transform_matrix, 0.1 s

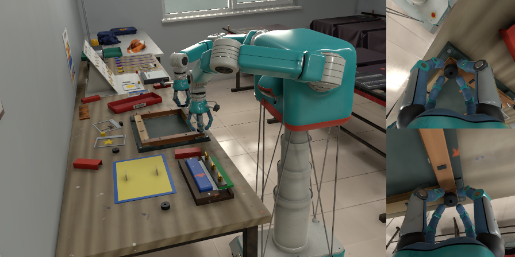R 419 -378 53, -1 0 -100, -81 -58 1, 36, tips 0 -24 123, 25 0 124, 0 25 123, -26 0 124. L 394 -70 50, 1 -1 -100, 7 100 0, 37, tips 0 25 123, 25 0 123, 0 -25 123, -25 0 123. Base. Camera 631 1285 672, -14 -90 -41, -98 18 -6
right matrix: 0.580 -0.815 -0.008 0.419 -0.815 -0.580 -0.004 -0.378 -0.001 0.009 -1.000 0.053; gripper: 0.036; thumb: 0.000 -0.024 0.123; index: 0.025 0.000 0.124; middle: 0.000 0.025 0.123; ring: -0.026 0.000 0.124
left matrix: -0.998 0.066 0.010 0.394 0.065 0.998 -0.006 -0.070 -0.010 -0.005 -1.000 0.050; gripper: 0.037; thumb: 0.000 0.025 0.123; index: 0.025 0.000 0.123; middle: 0.000 -0.025 0.123; ring: -0.025 0.000 0.123
base: 0.000 0.000 0.000

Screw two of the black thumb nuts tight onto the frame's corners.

right matrix: 0.580 -0.814 -0.001 0.419 -0.814 -0.580 -0.001 -0.379 0.000 0.001 -1.000 0.053; gripper: 0.026; thumb: 0.000 -0.020 0.124; index: 0.019 0.000 0.124; middle: 0.000 0.019 0.123; ring: -0.020 0.000 0.124
left matrix: -0.997 0.074 0.006 0.393 0.074 0.997 0.003 -0.069 -0.006 0.003 -1.000 0.050; gripper: 0.027; thumb: 0.000 0.021 0.123; index: 0.020 0.000 0.123; middle: 0.000 -0.019 0.123; ring: -0.020 0.000 0.123
